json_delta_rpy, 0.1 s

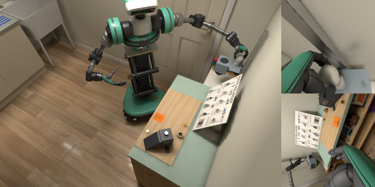R 345 -249 1104, -22 96 16, 71 27 -65, 96, tips 15 -12 123, 21 106 124, 4 106 125, -13 107 122, -28 104 102. L 397 710 1013, 9 6 -99, -30 -95 -9, 48, tips 12 -20 124, 23 -83 125, 5 -83 126, -10 -42 57, -22 -41 52. Base. Camera 1228 -334 2064, -57 14 -81, 29 95 -4

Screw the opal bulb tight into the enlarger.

{"left": {"position": {"x": 0.6, "y": -0.4, "z": 0.3}, "rotation": {"roll": 0.9, "pitch": 1.1, "yaw": -10.2}, "grip": 0.35}}
